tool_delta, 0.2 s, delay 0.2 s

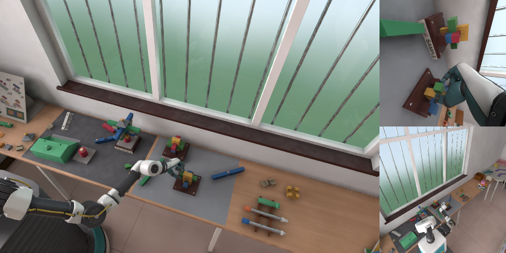R -1 1161 632, 64 74 -22, 32 0 95, 20, tips 16 22 124, 15 71 125, 6 43 71, -10 41 62, -21 39 57. Base. Camera 1228, 3 77 64, 100 -4 0

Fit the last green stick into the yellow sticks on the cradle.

R479500476500500500499t500500500i500500500m499500502r500500503l500500502 B500500500
